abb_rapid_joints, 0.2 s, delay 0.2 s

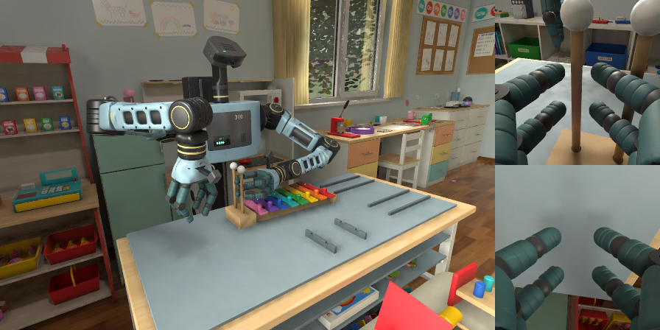R joints 111 50 -106 84 -75 99 -71, 500 -298 126, -13 -3 -99, 24 -97 0, 25, tips 19 -20 131, 19 21 131, -19 20 131, -19 -20 131. L joints 53 36 -79 113 -144 1 -68, 432 -125 117, 28 -96 0, -96 -28 0, 19, tips 19 18 131, 19 -18 131, -19 -18 131, -19 18 131. Torso joints 541. Base. Camera 1058 -470 390, -83 48 -27, 51 86 -4
T_ROB_R: MoveAbsJ [110.6,50.5,-105.7,84.5,-74.6,99.0,-71.4], vmax, fine, tool0;
T_ROB_R: g_MoveTo 24.6;
T_ROB_R: Set_thumb [18.9,-20.2,131.5];
T_ROB_R: Set_index [18.6,20.6,131.4];
T_ROB_R: Set_middle [-18.6,20.5,131.1];
T_ROB_R: Set_ring [-18.6,-19.9,131.3];
T_ROB_L: MoveAbsJ [52.9,35.8,-79.1,113.3,-143.5,1.0,-68.3], vmax, fine, tool0;
T_ROB_L: g_MoveTo 19.4;
T_ROB_L: Set_thumb [18.6,18.0,131.3];
T_ROB_L: Set_index [18.6,-17.6,130.9];
T_ROB_L: Set_middle [-18.6,-17.7,131.2];
T_ROB_L: Set_ring [-18.6,18.3,130.7];
Set_torso [540.6];
Set_base [0.0,0.0,0.0];

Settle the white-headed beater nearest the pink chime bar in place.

T_ROB_R: Set_thumb [19.0,-20.2,131.5];
T_ROB_R: Set_index [18.6,20.0,131.0];
T_ROB_R: Set_middle [-18.6,20.6,131.1];
T_ROB_R: Set_ring [-18.6,-19.5,130.9];
T_ROB_L: MoveAbsJ [55.9,48.1,-81.1,122.3,-141.3,-2.4,-66.7], vmax, fine, tool0;
T_ROB_L: g_MoveTo 19.5;
T_ROB_L: Set_thumb [18.6,18.1,131.3];
T_ROB_L: Set_index [18.6,-17.7,130.9];
T_ROB_L: Set_middle [-18.6,-17.9,131.2];
T_ROB_L: Set_ring [-18.6,18.5,130.6];
